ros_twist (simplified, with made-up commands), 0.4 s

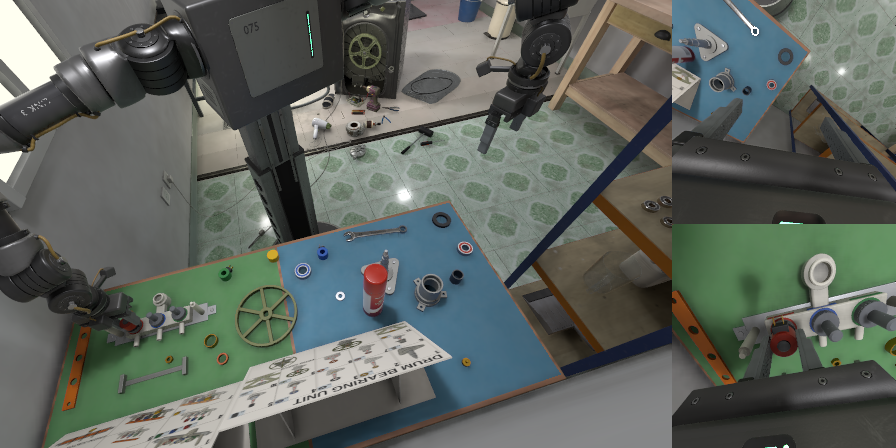R 216 -662 66, 0 0 -100, 39 92 0, 33. L 564 287 384, 0 0 -100, 0 100 0, 110. Base. Camera 803 -338 852, -49 32 -81, 61 79 -6

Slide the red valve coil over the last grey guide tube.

right_twist: {linear: {x: 0.000, y: -0.001, z: -0.014}, angular: {x: 0.00, y: 0.00, z: 0.00}}
right_gripper: {position: 0.048}
left_twist: {linear: {x: 0.000, y: 0.000, z: 0.000}, angular: {x: 0.00, y: 0.00, z: 0.00}}
left_gripper: {position: 0.110}
cmd_vel: {linear: {x: 0.000, y: 0.000}, angular: {z: 0.000}}
